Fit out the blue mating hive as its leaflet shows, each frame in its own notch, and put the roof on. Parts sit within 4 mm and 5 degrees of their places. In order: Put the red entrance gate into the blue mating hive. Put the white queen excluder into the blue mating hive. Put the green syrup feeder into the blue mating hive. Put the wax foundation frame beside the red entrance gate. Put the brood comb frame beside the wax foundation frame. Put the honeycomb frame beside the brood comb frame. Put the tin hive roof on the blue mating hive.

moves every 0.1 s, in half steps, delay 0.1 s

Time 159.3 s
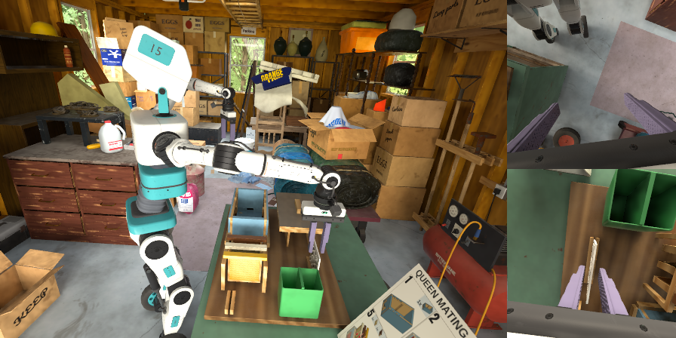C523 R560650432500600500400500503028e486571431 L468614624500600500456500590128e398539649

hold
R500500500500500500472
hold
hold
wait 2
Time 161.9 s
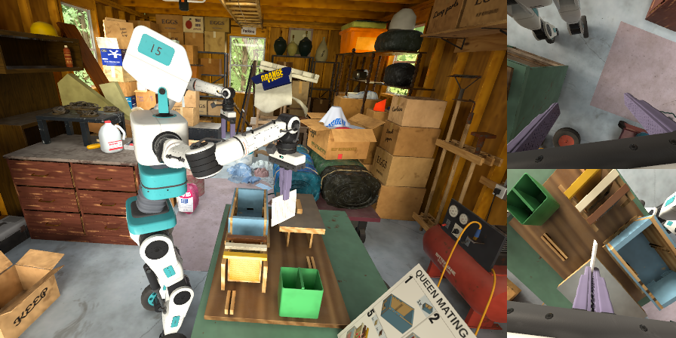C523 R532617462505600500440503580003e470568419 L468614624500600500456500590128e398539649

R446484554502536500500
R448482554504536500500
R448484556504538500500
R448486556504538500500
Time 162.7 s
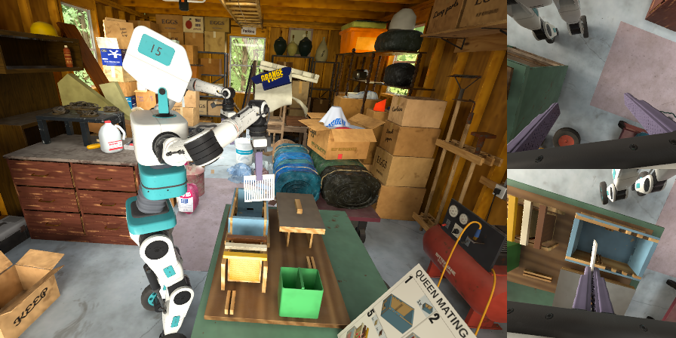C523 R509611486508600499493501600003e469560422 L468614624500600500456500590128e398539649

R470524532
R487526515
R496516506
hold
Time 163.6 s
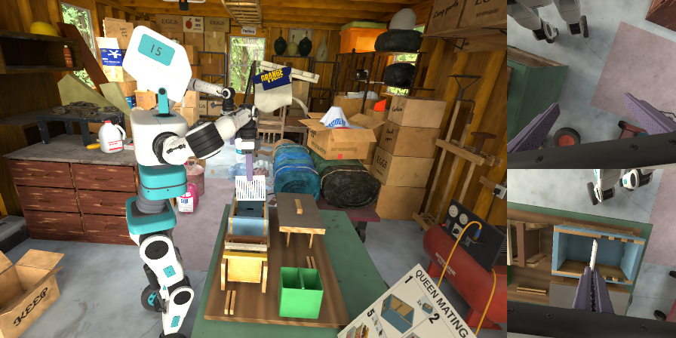C523 R502616494509600500503500600003e470556424 L468614624500600500456500590128e398539649

R498516498
R498514500e506512498
R496512500
R492512501
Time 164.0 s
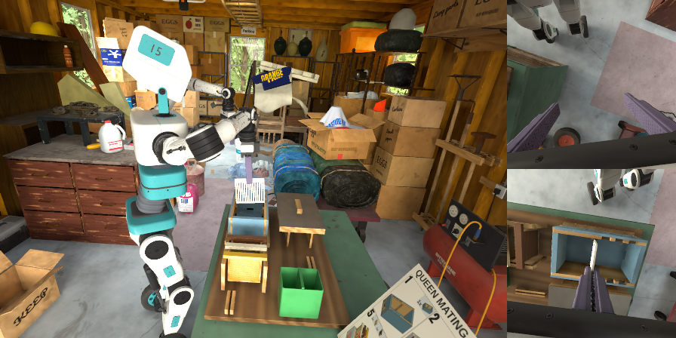C523 R502619493509600500503500600003e470558423 L468614624500600500456500590128e398539649

R496512500498500502500
R502512500498500506500
R506516500501500510500
R508520499501500512500
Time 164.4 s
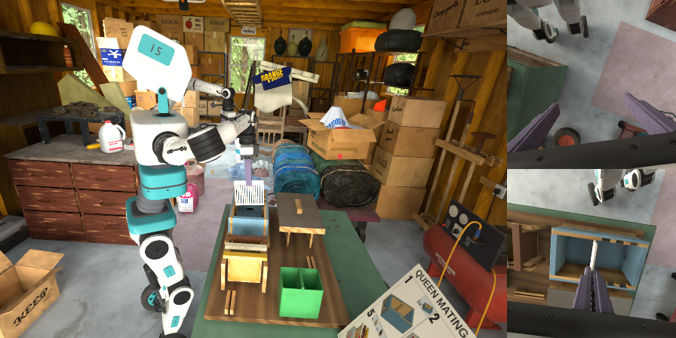C523 R502622493507600499503500600003e471559423 L468614624500600500456500590128e398539649

R508520499501500510500
R506520500
R502524500500500502500
R500528500
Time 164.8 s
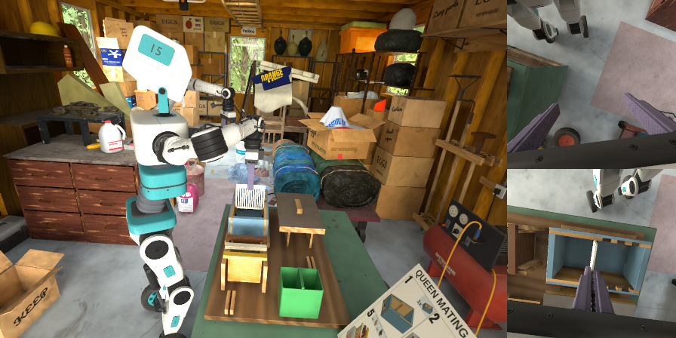C523 R503626493500600500503500600003e473559424 L468614624500600500456500590128e398539649

R500534500
R500538500
R500544500
R500550500
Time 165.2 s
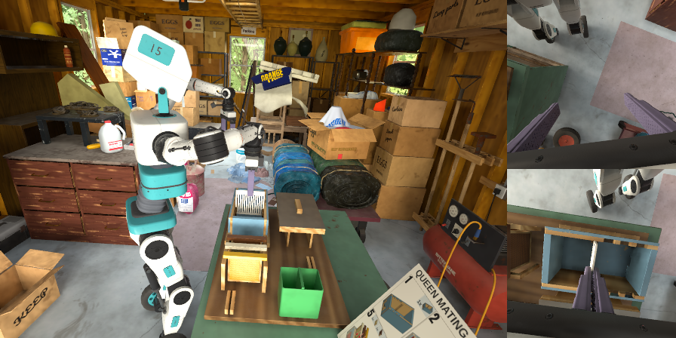C523 R503633493500600500503500600003e474561424 L468614624500600500456500590128e398539649

R500550500
R500544500
R500534500
R500526500
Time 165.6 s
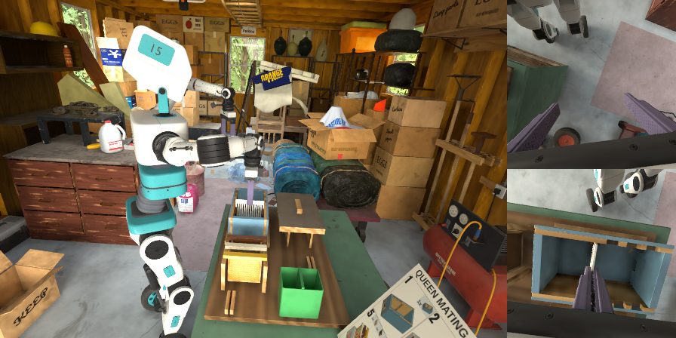C523 R503644493500600500503500600003e476563425 L468614624500600500456500590128e398539649

R500518500
R500510500
R500504500
hold
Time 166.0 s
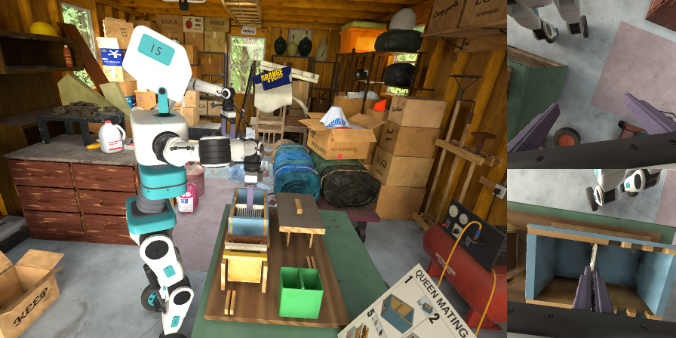C523 R503648493500600500503500600003e476564425 L468614624500600500456500590128e398539649

R500502500500500500500
hold
hold
R500502500500500500515
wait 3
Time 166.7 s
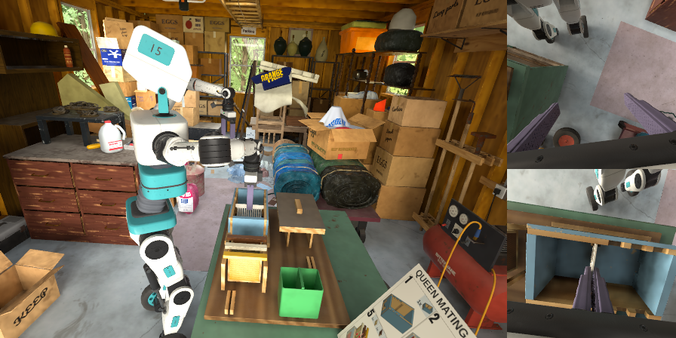C523 R503648493500600500503500600003e476564425 L468614624500600500456500590128e398539649

hold
hold
R500498500
R500488500
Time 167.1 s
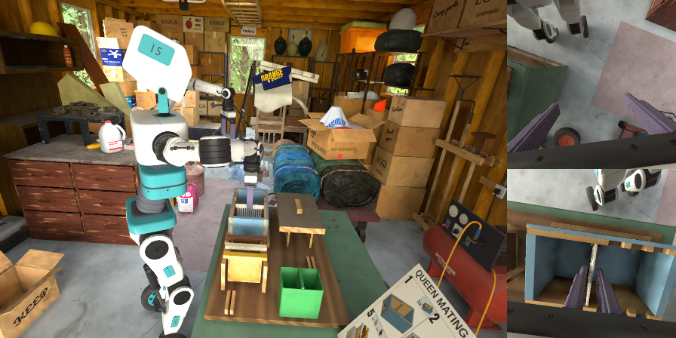C523 R503649493500600500503500600018e476564425 L468614624500600500456500590128e398539649

R500472500e496504494
R500448500500494500500
R504430494500488500500
R512436471500478500500
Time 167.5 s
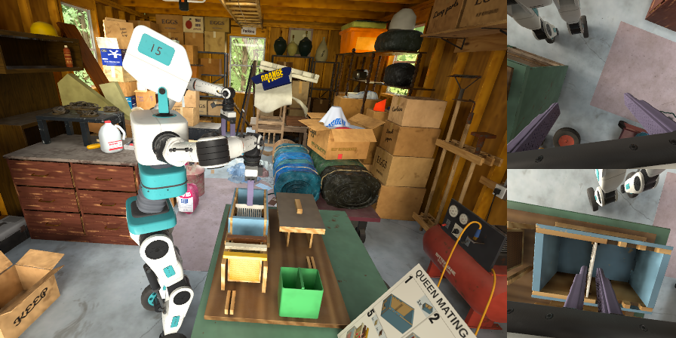C523 R503640493501600500500500600018e475564424 L468614624500600500456500590128e398539649

R522454446500468500503
R529476430498464502500
R532494421498464500507
R534504419498464500500
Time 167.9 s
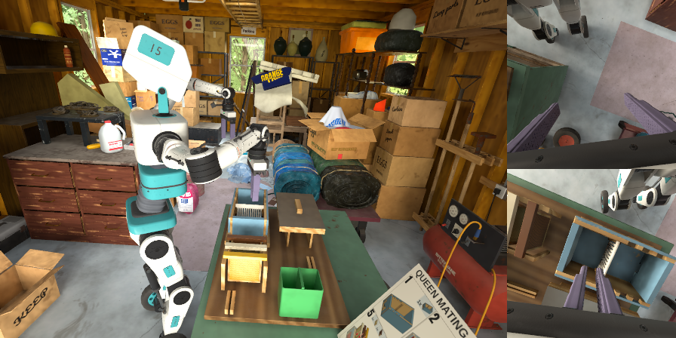C523 R508631481500600501477499597018e470572418 L468614624500600500456500590128e398539649

R534508419498464500503
R534508419496464500500
R532508419496464498503
R532508417498462498500e484548497
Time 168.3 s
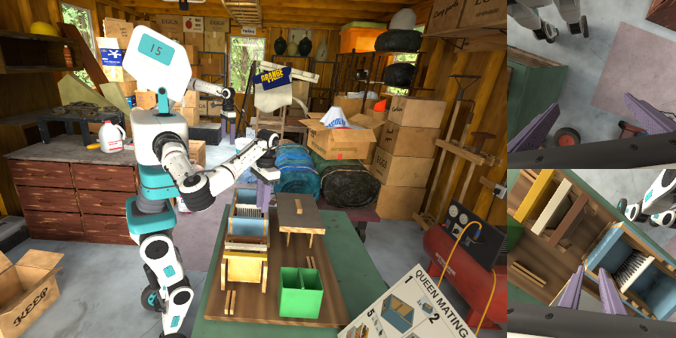C523 R515632463500600501451499587031e466591414 L468614624500600500456500590128e398539649

R534510417498462500503e481524493
R534510417496464500500e488508495
R534510419496464498500e492504497
R534508419496464498500e494500496
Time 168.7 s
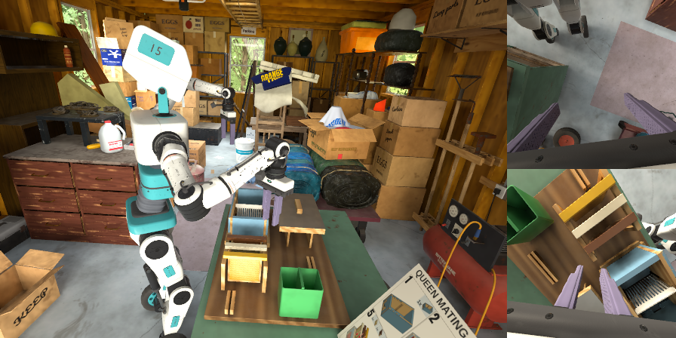C523 R521634448500600501431499572034e462598413 L468614624500600500456500590128e398539649

R534508417498464498500
R534508417498464498500
R534508417496464498500
R536508417496462498500
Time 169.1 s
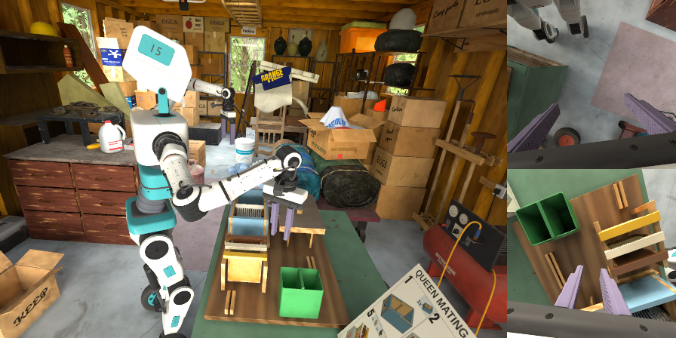C523 R529635428500600501412499548034e461598413 L468614624500600500456500590128e398539649

R536510419498462498500
R534510419498464498500
R534512419496464498500
R532514423496466498500
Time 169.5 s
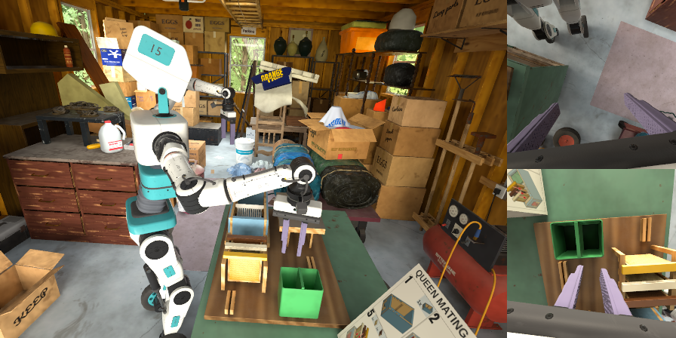C523 R536637411500600502402499521034e464593413 L468614624500600500456500590128e398539649

R527516434498472498500
R520518452498482498500
R514518469
R507512483
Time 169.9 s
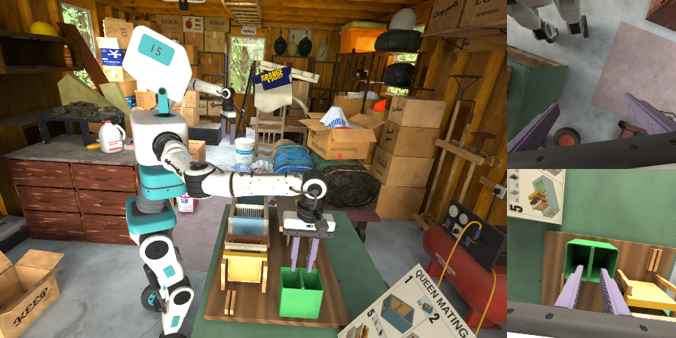C523 R541641398500600501400499503034e468582416 L468614624500600500456500590128e398539649

hold
R502500498498500498500
hold
hold
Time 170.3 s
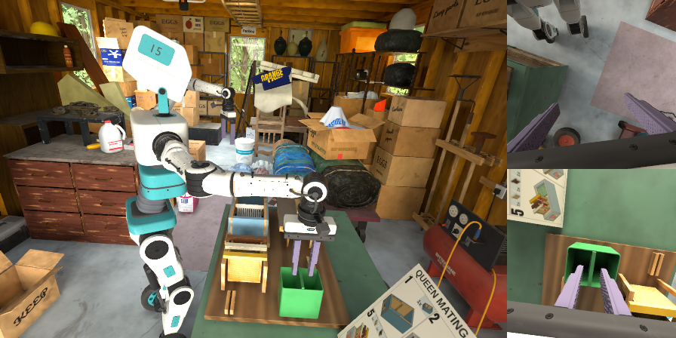C523 R541642397500600500400500503034e469582416 L468614624500600500456500590128e398539649

R500510500
R500522500
R498534500
R500540500
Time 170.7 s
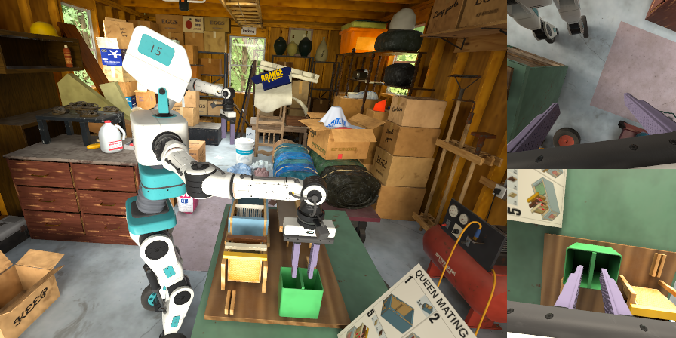C523 R541645397500600500400500503034e468583416 L468614624500600500456500590128e398539649

R500536500
R500526500
R500514500
hold
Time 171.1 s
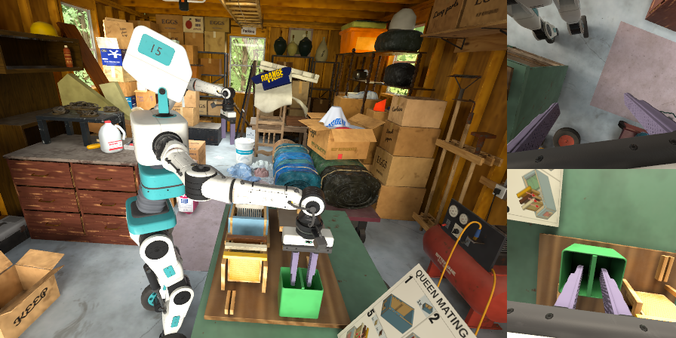C523 R541652397500600500400500503034e468584415 L468614624500600500456500590128e398539649

hold
R500498500498500500466
hold
hold
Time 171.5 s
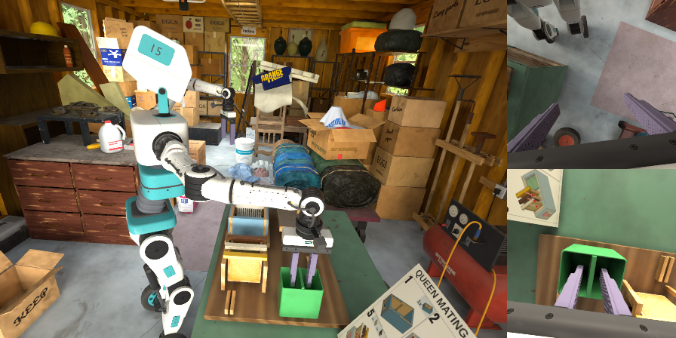C523 R541652397500600499400500503034e468585415 L468614624500600500456500590128e398539649

hold
hold
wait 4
R502500500
Re504486504
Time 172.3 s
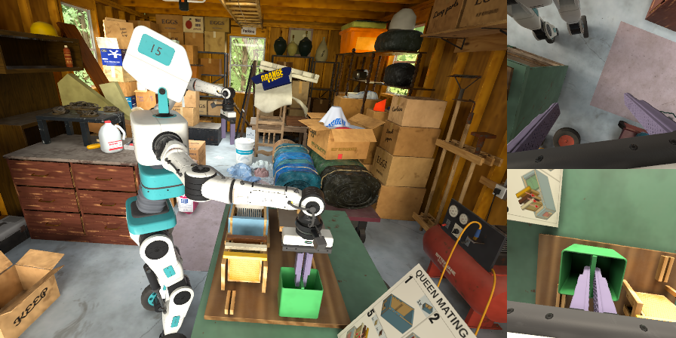C523 R541652397500600499400500503008e468585415 L468614624500600500456500590128e398539649

hold
R500500502e502486502
Re502476502
hold
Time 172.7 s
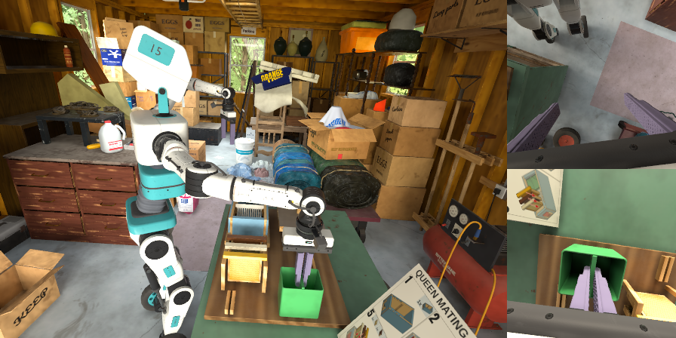C523 R541652397500600499400500503008e468582416 L468614624500600500456500590128e398539649

R500494500e504478504
R500482498e500480502
R500456500
R498434506
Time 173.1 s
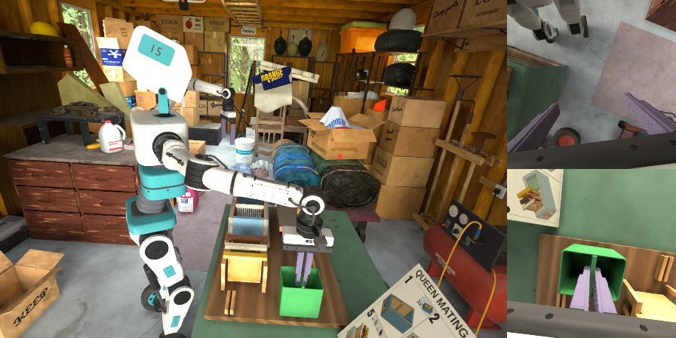C523 R541651397500600499400500503008e468577416 L468614624500600500456500590128e398539649

R495416514
R490406523
R481410538
R472422556
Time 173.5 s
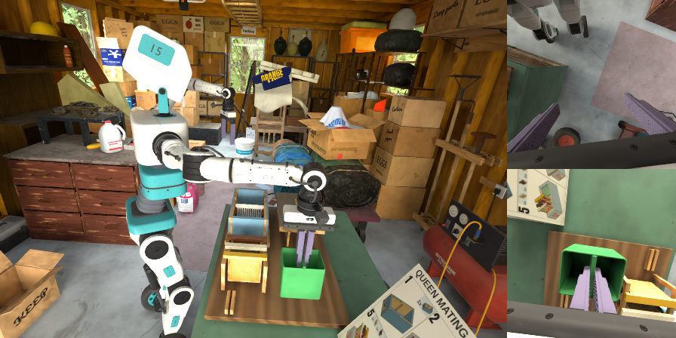C523 R540634400501600499400501503008e466571416 L468614624500600500456500590128e398539649

R468440573e467470491
R460460583502500502500e463472491
R455478590e463476491
R455490592e467480493
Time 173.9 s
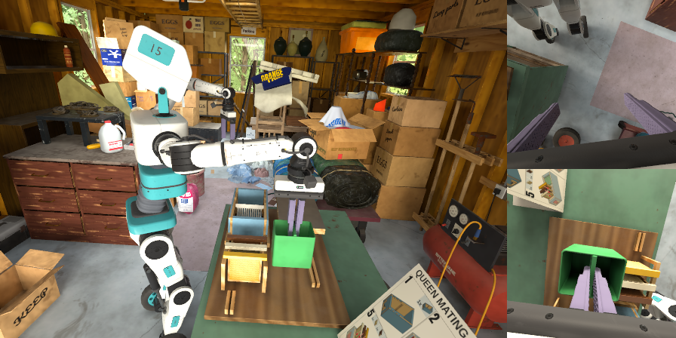C523 R535621412501600498400501504008e459564414 L468614624500600500456500590128e398539649

R455492594e474482496
R455494594e484486499
R455494596e488488501
R455492596e496490502
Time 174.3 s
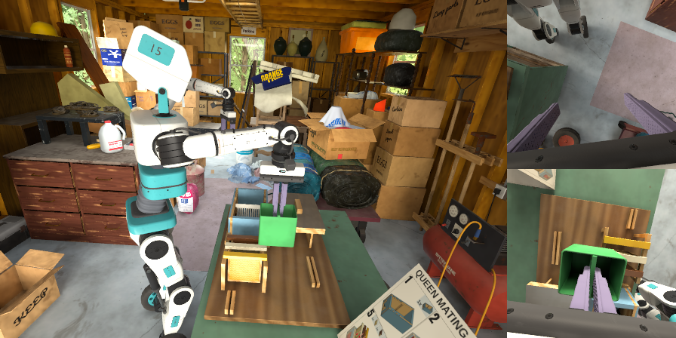C523 R525618432501600498400501504008e453560413 L468614624500600500456500590128e398539649

R455492596e504492504
R457492596e510494505
R457494596e517494509
R455496596e521486514
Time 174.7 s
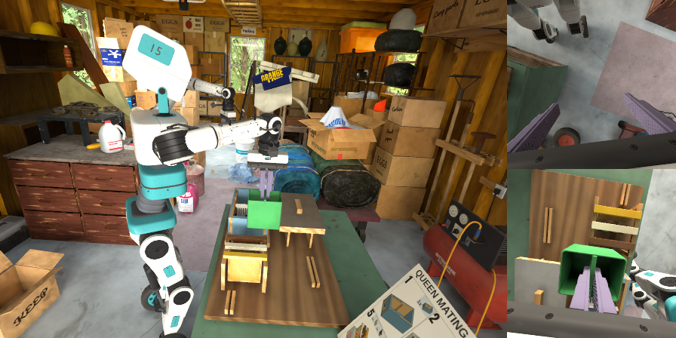C523 R514617456501600498400501504008e453558414 L468614624500600500456500590128e398539649

R457500590e522478518
R462504581e522474522
R473510562e518480519
R483514539e511490511
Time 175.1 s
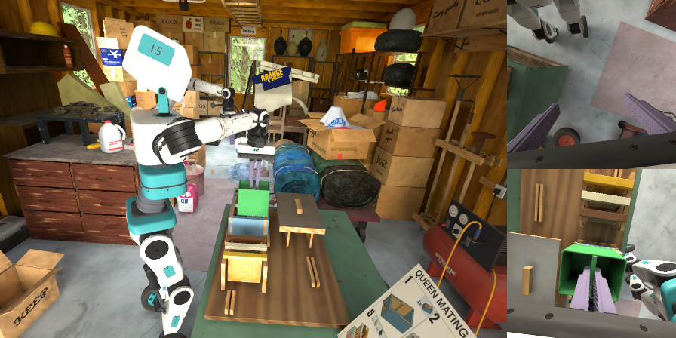C523 R505617475501600498400501504008e457553418 L468614624500600500456500590128e398539649

R492510521e506496506
hold
R500500502
hold
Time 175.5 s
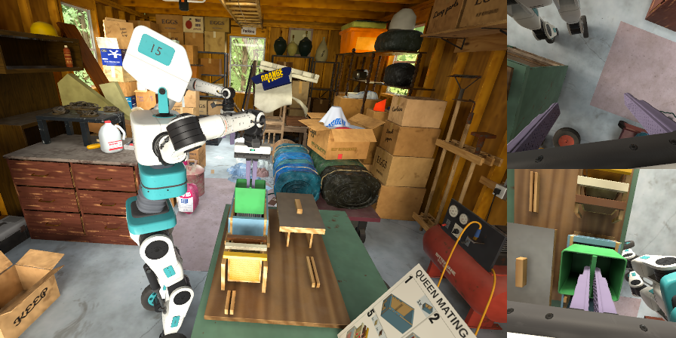C523 R503619480500600499400500503008e459551420 L468614624500600500456500590128e398539649

hold
R500504500
R498510498502498502500
R498516498
R500518498
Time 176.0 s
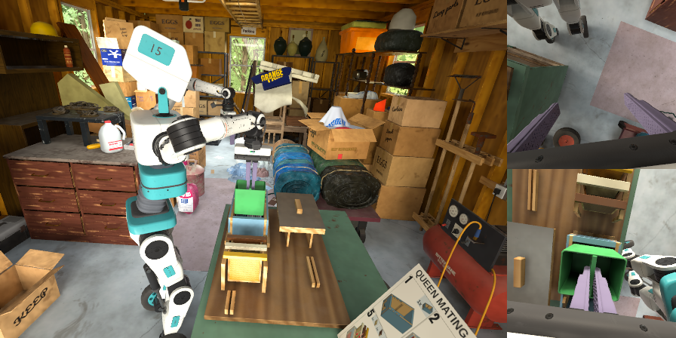C523 R503620480499600500400499503008e459553419 L468614624500600500456500590128e398539649

R500526498
R500538500
R500548500
R500556500
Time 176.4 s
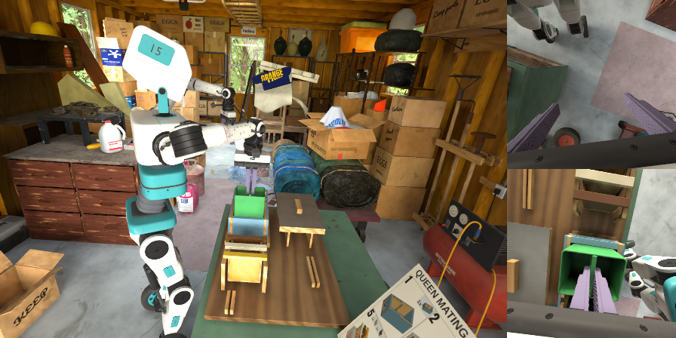C523 R503628479499600500400499503008e460556418 L468614624500600500456500590128e398539649

R500560500
R498560500
R498554500
R500548500
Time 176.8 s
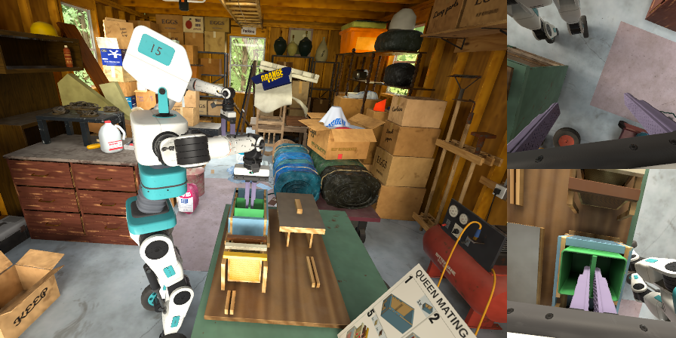C523 R503641479499600500400499503008e463561417 L468614624500600500456500590128e398539649

R500538502
R500526500
R500516500
R500510500e502498502
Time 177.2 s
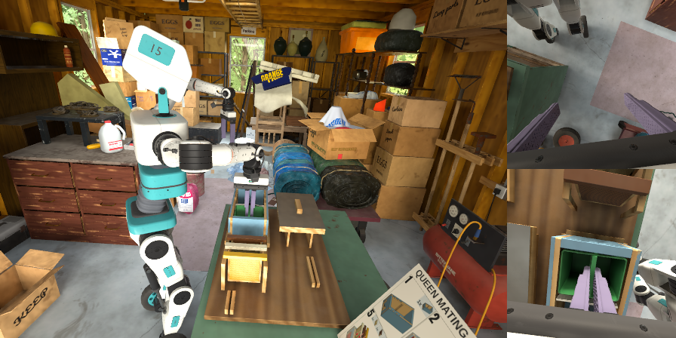C523 R503649479499600501400499503008e465565417 L468614624500600500456500590128e398539649

R500506500
hold
hold
R500502500502502502517
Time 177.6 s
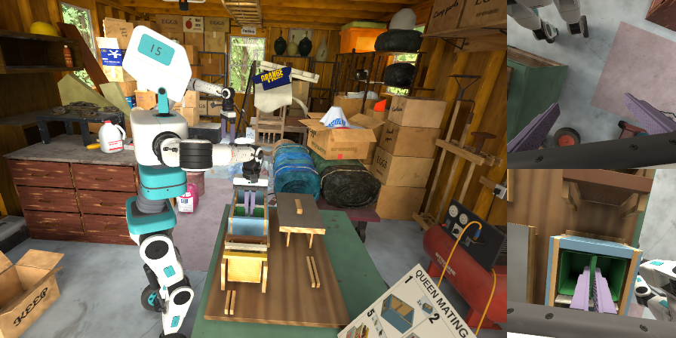C523 R503650479500600500400500502008e465565417 L468614624500600500456500590128e398539649

R500504500
hold
hold
hold
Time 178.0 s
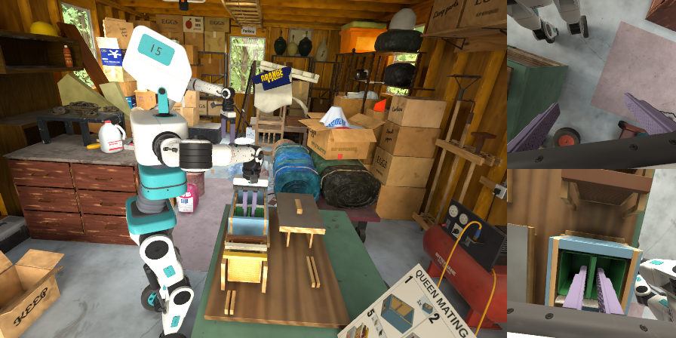C523 R503650479500600500400500503025e465565417 L468614624500600500456500590128e398539649

R500498500500500500500
hold
R500492500
R500480500
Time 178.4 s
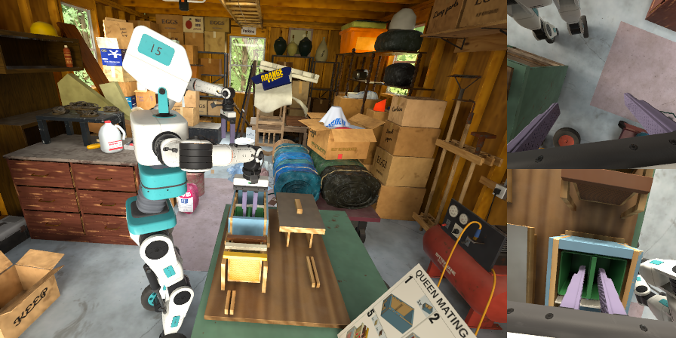C523 R503650479499600500400499503025e465565417 L468614624500600500456500590128e398539649

R500458500
R500438500500504500500
R499440492500514500500
R499458482500528502503
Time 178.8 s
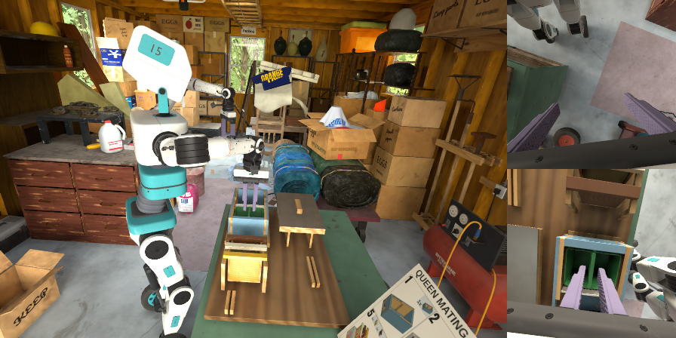C523 R503640479500600501400500506025e463561417 L468614624500600500456500590128e398539649

R500476470500536502500
R499488462498536500504
R499494458498536500500
R499498456500538500503
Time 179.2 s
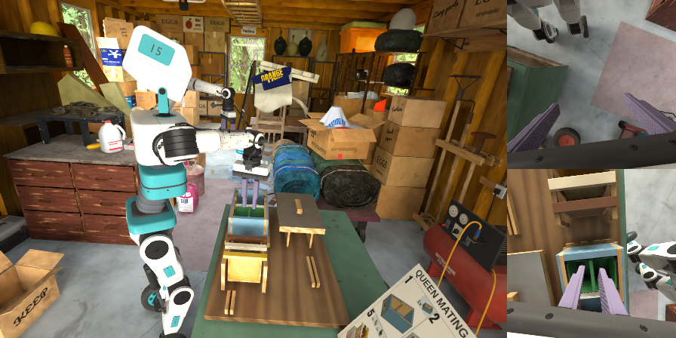C523 R503635472500600500405500532029e456557416 L468614624500600500456500590128e398539649

R499500458500538500500
R499500458498536502503
R499502458498536502500
R499504458500536500500
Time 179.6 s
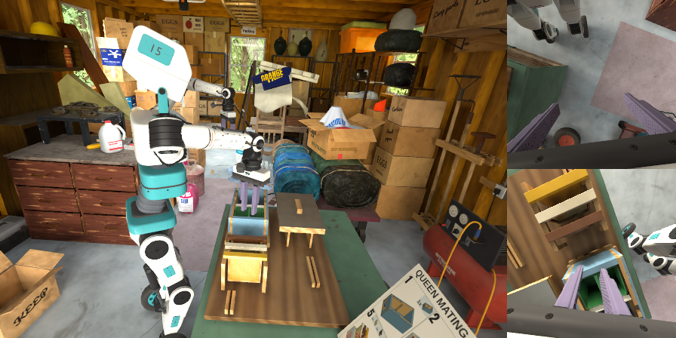C523 R502635463499600501418499558033e447552415 L468614624500600500456500590128e398539649

R499504458500536500500e470476506
R499504456498536500500
R499504458498536500500
R499502458500538500500
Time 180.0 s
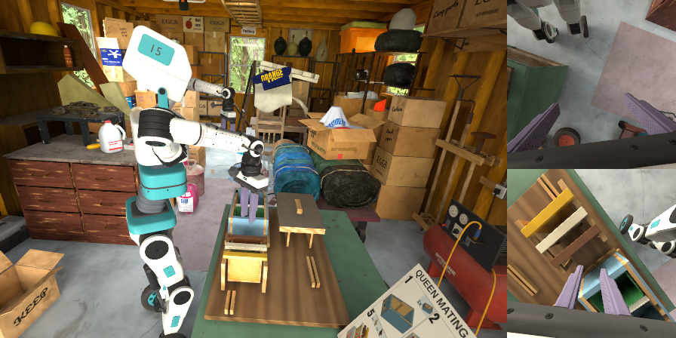C523 R502636454499600501435499576033e441547416 L468614624500600500456500590128e398539649

R499504458500538500500
R499504458498536500500
R499504458498536502500
R499506460500536500500
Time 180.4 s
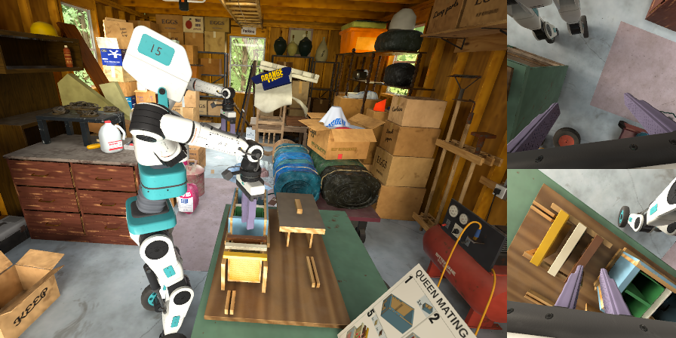C523 R501636444499600501462499593033e436544417 L468614624500600500456500590128e398539649

R501508458500536500500
R499508458498536500500
R499510460498534500500
R499510464500532500500
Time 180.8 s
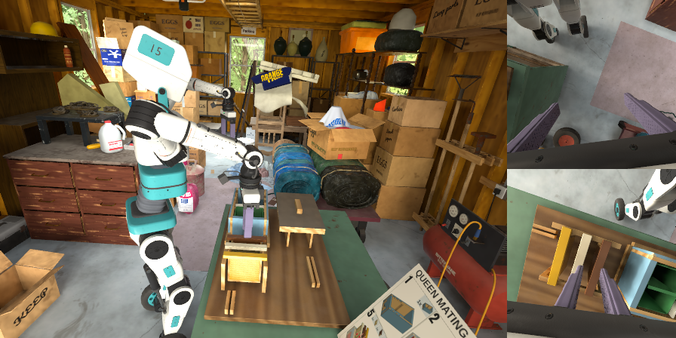C523 R501638435499600501490499599033e434543418 L468614624500600500456500590128e398539649

R498512470500524500500
R498516478498510500500
R501514486498502500500
hold
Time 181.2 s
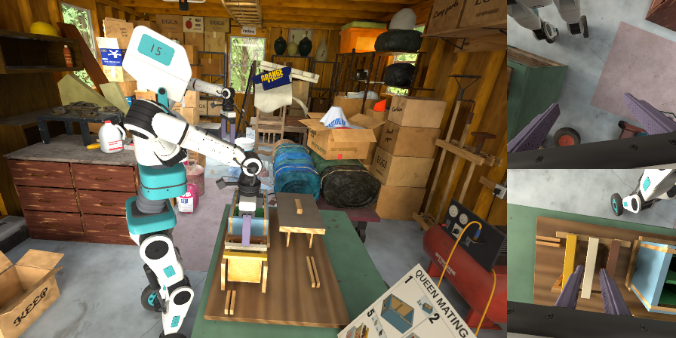C523 R501641429499600501504499600033e433543418 L468614624500600500456500590128e398539649

hold
R500500500
R500506498
R500514498
R500524500498500498500
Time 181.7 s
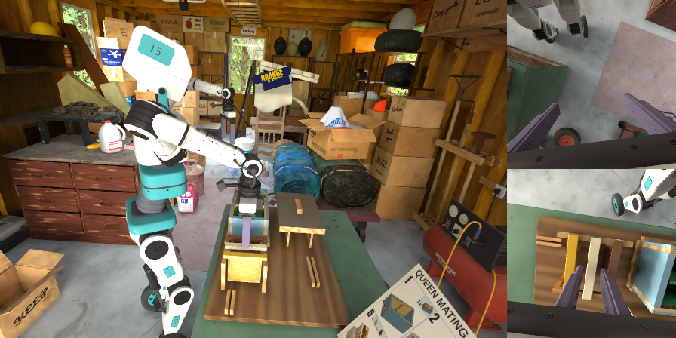C523 R501642428499600500504500600033e434543418 L468614624500600500456500590128e398539649

R500530500
R500524500
R500516500
R500508500
